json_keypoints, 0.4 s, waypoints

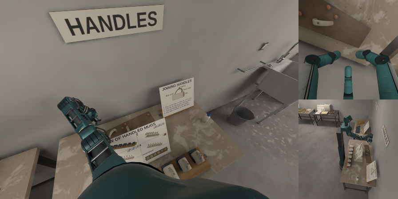R 586 188 208, 1 21 -98, -4 98 21, 40, tips 0 -29 153, 25 14 153, -24 14 153. Base. Head -24 48. Camera 101 -31 866, 61 -27 -74, -41 -91 0
{"arm": {"points": [584.3, 162.8, 325.7, 586.7, 158.7, 202.1, 584.4, 217.4, 214.7], "thumb": [0.0, -28.5, 152.5], "index": [24.7, 14.3, 152.6], "middle": [-24.2, 14.0, 152.6]}, "base": [0.0, 0.0, 0.000], "head": [-0.419, 0.839]}

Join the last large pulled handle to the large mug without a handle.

{"arm": {"points": [579.9, 140.2, 289.4, 584.5, 136.0, 165.8, 606.4, 190.7, 179.6], "thumb": [0.0, -28.2, 152.8], "index": [25.5, 14.3, 152.1], "middle": [-24.5, 13.6, 151.8]}, "base": [-0.1, 0.0, 0.000]}
